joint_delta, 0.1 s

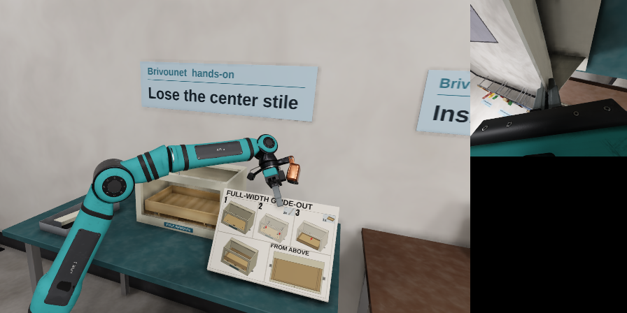R joints 57 21 66 -39 93 34, 382 -746 261, -52 -34 -78, 85 -15 -50, 3. Base. Camera -608 -729 687, 96 15 -26, 16 -99 4

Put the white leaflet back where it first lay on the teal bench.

R499504507500501506498 B500500500
